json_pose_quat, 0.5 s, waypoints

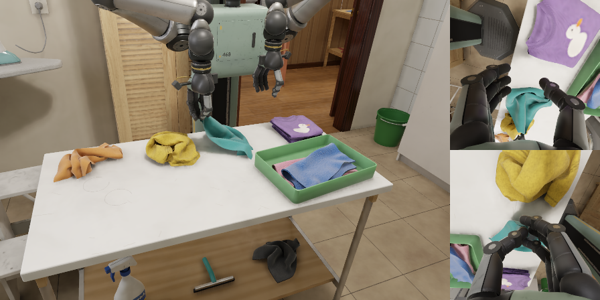R 418 -266 929, -1 0 -100, -98 -22 0, 0, tips 0 -3 143, 23 0 144, 0 13 148, -23 0 143. L 350 21 959, -1 0 -100, 98 19 -1, 48, tips 0 34 145, 23 -33 147, 0 -32 146, -23 -32 147. Base. Camera 1327 -592 1374, -78 36 -51, 40 92 3
{"right": {"position": [0.418, -0.266, 0.929], "rotation": [0.001, 0.780, -0.626, -0.003], "gripper": 0.000, "thumb": [0.000, -0.003, 0.143], "index": [0.023, 0.000, 0.144], "middle": [0.000, 0.013, 0.148], "ring": [-0.023, 0.000, 0.143]}, "left": {"position": [0.350, 0.021, 0.959], "rotation": [0.001, -0.635, -0.772, 0.003], "gripper": 0.048, "thumb": [0.000, 0.034, 0.145], "index": [0.023, -0.033, 0.147], "middle": [0.000, -0.032, 0.146], "ring": [-0.023, -0.032, 0.147]}, "base": [0.000, 0.000, 0.000]}

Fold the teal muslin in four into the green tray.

{"right": {"position": [0.422, -0.272, 0.934], "rotation": [0.004, 0.769, -0.640, -0.001], "thumb": [0.000, 0.005, 0.139], "index": [0.023, 0.001, 0.144], "middle": [0.000, 0.000, 0.143]}, "left": {"position": [0.351, 0.021, 0.959], "thumb": [0.000, 0.035, 0.145], "index": [0.023, -0.032, 0.147]}}
